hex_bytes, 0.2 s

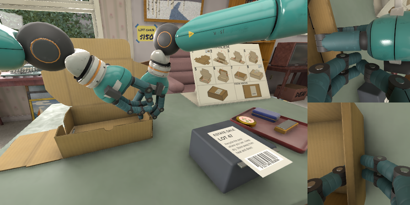R -29 209 385, -27 96 10, 91 22 35, 5, tips 0 -12 144, 12 10 145, -12 10 146. L -17 145 335, 65 61 46, 70 -72 -4, 0, tips 0 5 145, 12 -4 146, -12 -4 146. Base. Camera 251, 0 39 92, 100 0 0

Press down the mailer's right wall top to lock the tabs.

800800800800800800FFF8008008008008008008008008007F67FC81D800800800FF98007F47FA800800800800800800800800800
